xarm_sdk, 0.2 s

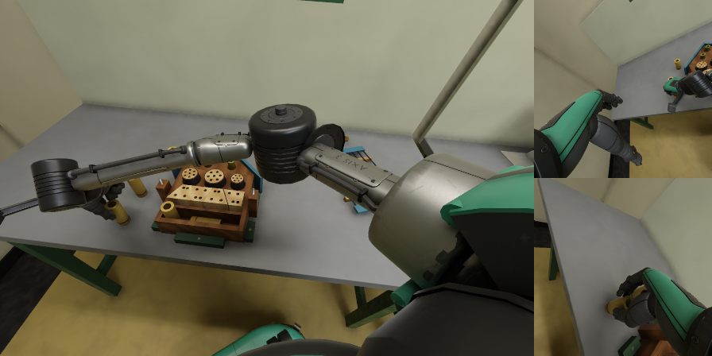R 531 142 64, 3 -3 -100, 99 10 2, 23, tips 15 27 125, 23 63 125, 6 68 126, -10 41 64, -21 40 58. L 410 331 396, 0 0 -100, -99 16 0, 96, tips 15 12 123, 21 -106 124, 4 -106 125, -13 -107 122, -28 -104 102. Base. Head -28 43. Camera 114 -39 505, 58 -34 -74, -46 -88 4
right.set_servo_cartesian([531.3, 142.1, 63.9, 178.6, 2.0, 95.7])
right.set_gripper_position(204)
right.move_thumb(15.0, 27.5, 124.9)
right.move_index(23.3, 63.4, 125.3)
right.move_middle(6.0, 67.6, 125.7)
right.move_ring(-9.9, 40.7, 64.3)
right.move_little(-21.3, 39.6, 58.1)
left.set_servo_cartesian([409.7, 330.8, 396.4, -179.8, -0.1, -99.4])
left.set_gripper_position(850)
left.move_thumb(15.1, 12.0, 123.1)
left.move_index(21.1, -105.7, 124.2)
left.move_middle(4.0, -106.2, 125.3)
left.move_ring(-12.5, -106.9, 121.5)
left.move_little(-28.1, -104.4, 102.2)
base.move(0.0, 0.0, 0.0)
head.move(-27.8, 43.0)

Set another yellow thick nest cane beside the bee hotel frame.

right.set_servo_cartesian([531.4, 142.4, 63.7, 178.6, 2.0, 95.7])
right.set_gripper_position(185)
right.move_thumb(14.9, 28.9, 124.6)
right.move_index(23.2, 63.0, 125.4)
right.move_middle(6.0, 66.1, 125.3)
right.move_ring(-10.0, 40.6, 64.0)
right.move_little(-20.6, 39.8, 57.8)
left.set_servo_cartesian([409.6, 330.8, 396.4, -179.8, -0.1, -99.4])
base.move(0.0, -0.1, 0.0)
